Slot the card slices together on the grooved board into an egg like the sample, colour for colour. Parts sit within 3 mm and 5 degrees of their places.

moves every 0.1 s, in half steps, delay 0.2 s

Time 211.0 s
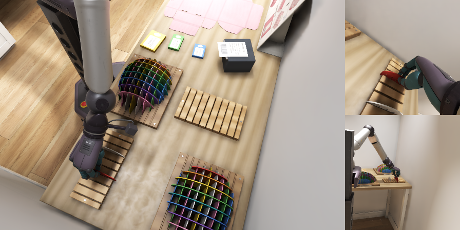C564 R447671286493598484464482409000t515541624i523553625m507553625r491540561l479540555e458557378

R516384546r499501497l500501498
R529392578502500499500
R538410602e493408588
R546434623r500501498l500501499
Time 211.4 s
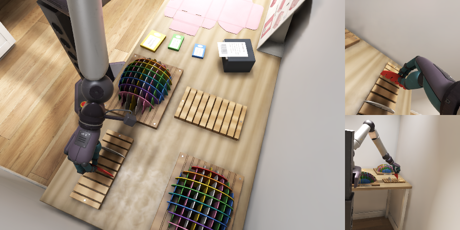C564 R448655290493598483463482409000t515541624i523554625m506553625r490541558l479541553e452542386

R549452632502500499500
R552466638
R551476639504500500500
R552486640r500502499l500500499
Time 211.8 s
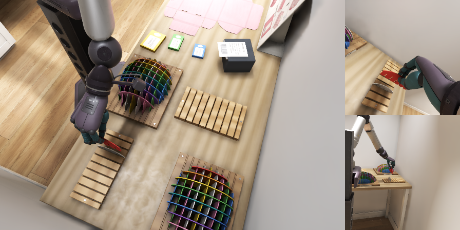C564 R456644309494599484463483409000t515541624i523554625m506553625r490542556l478542551e453530402

R552492640504500500500
R552496640
R552498640504500498500
R552500640e500476564
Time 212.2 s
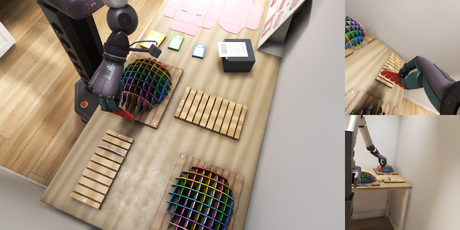C564 R464641332494599486463484408000t515541624i523554625m506553625r490543555l478542551e452523414

R552500640504500498500e501480561
R552500640
R552500640
R552500640
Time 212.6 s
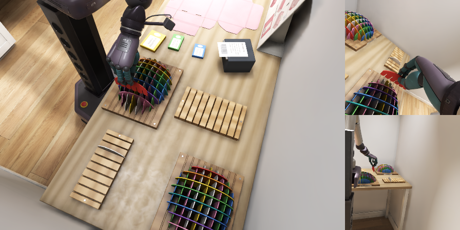C564 R473641355495599487463486408000t515541624i523554625m506553625r490543555l478542550e452519424

R551502639504500500500
R550510637
R547520627
R534540591
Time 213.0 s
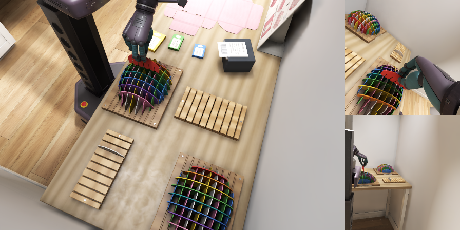C564 R482642378495599488463487408000t515541624i523554625m506553625r490543555l478542550e453518431

R519556551
R505550518
hold
hold
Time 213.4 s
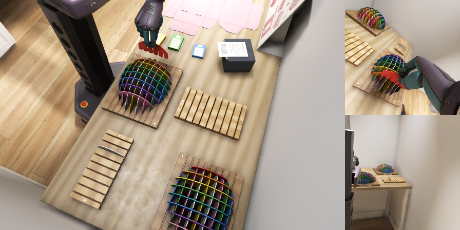C564 R488648392495599488463487408000t515541624i523554625m506553625r490543555l478542550e461522433

hold
hold
hold
hold
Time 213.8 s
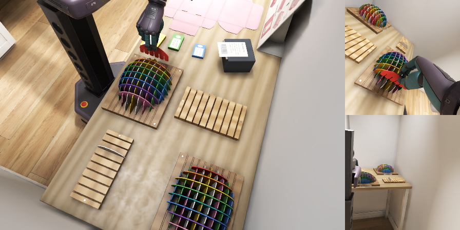C564 R488651393495599489463488408000t515541624i523554625m506553625r490543555l478542550e462523433

hold
R496500497
hold
hold
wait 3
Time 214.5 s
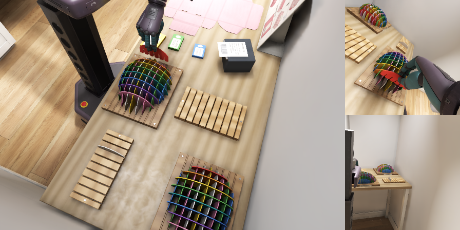C564 R488651392495599489463488408000t515541624i523554625m506553625r490543555l478542550e462523433

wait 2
R495504498497496499500
R495510498496492500500
R495520498
R497526499498496501500t500513495
R497532499
R497536499
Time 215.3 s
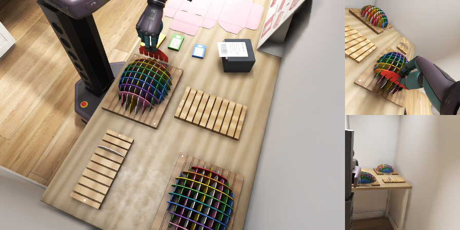C564 R487653392495599487466486407000t515541624i523554625m506553625r490543555l478542550e465524433

R497538499
R497536499
R496528500
hold
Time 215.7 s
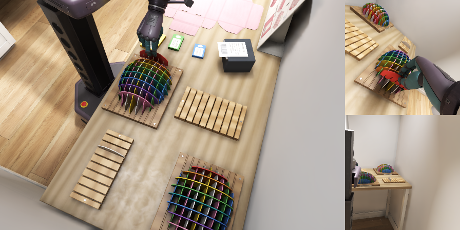C564 R487659392495599487467486407000t515541624i523554625m506553625r490543555l478542550e471528432

hold
hold
hold
Rt500507498i500497499m500496498
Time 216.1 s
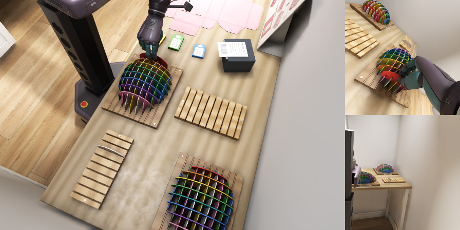C564 R487661392495599487467486407000t515541624i523554625m506553625r490543555l478542550e472530432

R498498501t500499500i500499500m500499500
Rt500498500i500502500m500502500
Rt500498500i500503500m500503500
hold
Rt500499500i500501500m500501500
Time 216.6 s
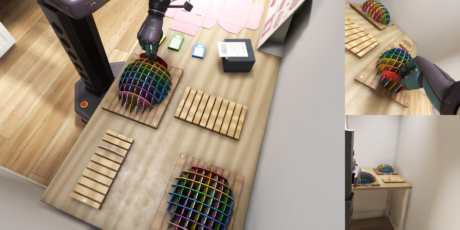C564 R487661392495599487467486407001t515539624i523556625m507555625r490543555l478542550e472530432

R497496499i500499500
R497494499
R497486499
R496478502498502501500
R496472505496504502500
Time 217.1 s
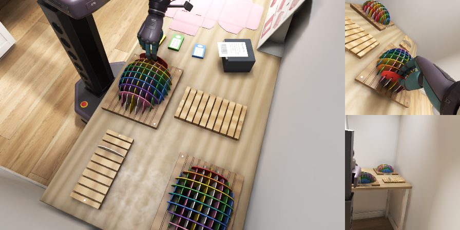C564 R487661392495599487467486407003t515538624i523556625m507556625r490543555l478542550e472529432

R495472507494506501500
R497478506496506500500
Rt500499500i500501500m500501500r500499502l500499501
R498494501r500498506l501498505
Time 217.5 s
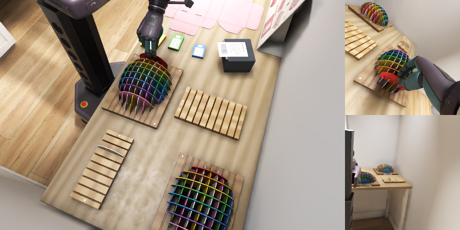C564 R487657393494599485465484408003t515538624i523556625m507556625r490543555l478542550e469527433

Rr500496506l501498504
Rt500504500i500496500m500495500r500498509l501498508
hold
R497500499i500495500m500495500
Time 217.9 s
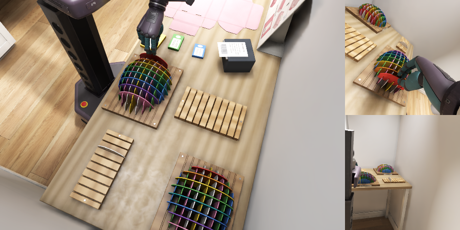C564 R487656393494599484464483408005t515537624i523557625m507557625r490540561l478540555e469527433

Rt500502500m500499500
Rt501504499i500498499m499498499r500500499l500501499
R497500499t501509497i499496498m499495498r500500497l501501498
R497506499t501511496i499495498m499494497l501500497e509506509
